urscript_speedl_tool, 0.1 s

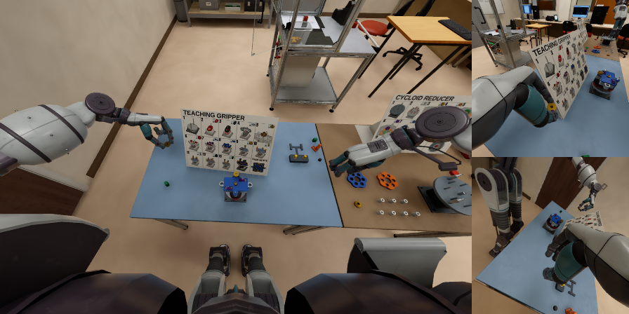R 400 527 244, 0 100 -1, -100 0 0, 28, tips 21 34 154, 34 82 154, 9 82 154. L -311 580 409, 34 85 -39, -74 -1 -67, 10, tips 22 -35 153, 24 -75 155, 9 -56 79. Base. Head 0 60. Camera 747, 0 87 50, 100 0 0

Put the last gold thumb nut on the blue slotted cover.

speedl(in_tool([0.000, 0.000, 0.000, 0.00, 0.00, 0.00]), a=5) # right
rq_move(194) # right
set_thumb([0.000, 0.000, 0.000]) # right
set_index([0.000, 0.000, 0.000]) # right
set_middle([0.000, 0.000, 0.000]) # right
speedl(in_tool([0.194, 0.022, 0.128, 0.03, 0.02, 0.07]), a=5) # left
rq_move(255) # left
set_thumb([0.000, 0.000, 0.000]) # left
set_index([0.000, 0.000, 0.000]) # left
set_middle([0.000, 0.000, 0.000]) # left
set_base([0.000, 0.000, 0.00])
set_head([0.00, 0.00])
